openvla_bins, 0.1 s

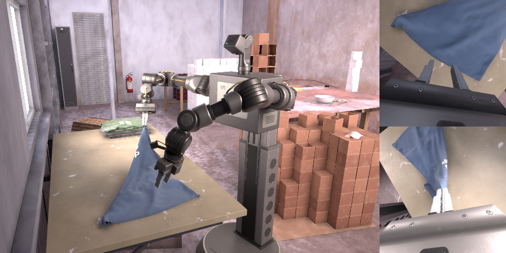R -256 -14 1691, -2 94 -33, -100 -1 4, 2. L -108 217 1166, -33 81 48, 59 -21 78, 42. Base. Camera 1467, 0 -96 -27

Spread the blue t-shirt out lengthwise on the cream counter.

128 128 128 128 128 128 0 135 130 134 128 139 130 97 128 128 128
